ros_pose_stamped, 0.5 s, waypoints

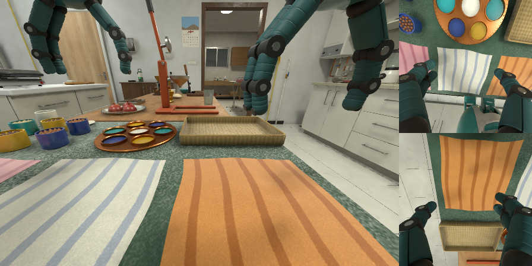R 351 -125 157, 0 0 -100, -8 100 0, 107, tips 0 -63 146, 12 61 147, -12 61 147. L 468 203 202, 0 0 -100, 8 -100 0, 107, tips 0 63 146, 12 -61 147, -12 -61 147. Base. Head 0 22. Camera 190 0 178, 93 0 -38, 0 -100 0
right_pose: {position: {x: 0.3510, y: -0.1254, z: 0.1567}, orientation: {x: -0.039, y: 0.999, z: 0.000, w: 0.001}}
right_gripper: {position: 0.1066}
right_thumb: {thumb_x: 0.0000, thumb_y: -0.0628, thumb_z: 0.1457}
right_index: {index_x: 0.0115, index_y: 0.0609, index_z: 0.1469}
right_middle: {middle_x: -0.0115, middle_y: 0.0609, middle_z: 0.1469}
left_pose: {position: {x: 0.4684, y: 0.2032, z: 0.2018}, orientation: {x: -0.999, y: -0.039, z: 0.000, w: 0.000}}
left_gripper: {position: 0.1068}
left_thumb: {thumb_x: 0.0000, thumb_y: 0.0627, thumb_z: 0.1458}
left_index: {index_x: 0.0115, index_y: -0.0612, index_z: 0.1469}
left_middle: {middle_x: -0.0115, middle_y: -0.0612, middle_z: 0.1469}
base: {forward: 0.0000, left: 0.0000, turn_left: 0.000}
head: {pan: -0.002, tilt: 0.385}

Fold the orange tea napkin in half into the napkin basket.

right_pose: {position: {x: 0.3486, y: -0.1329, z: 0.1338}, orientation: {x: -0.192, y: 0.981, z: 0.000, w: 0.000}}
right_gripper: {position: 0.0736}
right_thumb: {thumb_x: 0.0000, thumb_y: -0.0492, thumb_z: 0.1456}
right_index: {index_x: 0.0115, index_y: 0.0391, index_z: 0.1466}
right_middle: {middle_x: -0.0115, middle_y: 0.0391, middle_z: 0.1466}
left_pose: {position: {x: 0.4393, y: 0.1598, z: 0.1699}, orientation: {x: -0.981, y: -0.192, z: 0.000, w: -0.004}}
left_gripper: {position: 0.0754}
left_thumb: {thumb_x: 0.0000, thumb_y: 0.0500, thumb_z: 0.1460}
left_index: {index_x: 0.0115, index_y: -0.0402, index_z: 0.1469}
left_middle: {middle_x: -0.0115, middle_y: -0.0402, middle_z: 0.1469}
head: {pan: 0.000, tilt: 0.383}
